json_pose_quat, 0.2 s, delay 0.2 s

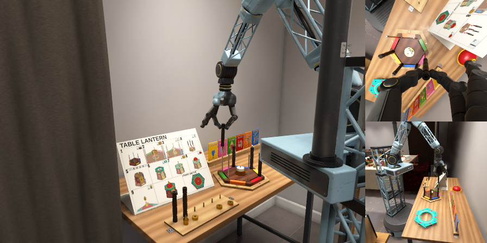R 619 164 1078, 2 3 -100, 58 82 4, 11, tips 0 -19 175, 30 100 175, 0 15 178, -30 99 175. Base. Camera -551 699 1377, 94 -26 -21, -27 -96 -2
{"arm": {"position": [0.619, 0.164, 1.078], "rotation": [0.006, 0.302, 0.953, 0.019], "gripper": 0.011, "thumb": [0.000, -0.019, 0.175], "index": [0.030, 0.100, 0.175], "middle": [0.000, 0.015, 0.178], "ring": [-0.030, 0.099, 0.175]}, "base": [0.000, 0.000, 0.000]}

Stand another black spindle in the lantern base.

{"arm": {"position": [0.619, 0.163, 1.071], "gripper": 0.000, "thumb": [0.000, -0.007, 0.171], "index": [0.030, 0.099, 0.175], "middle": [0.000, -0.003, 0.170]}}
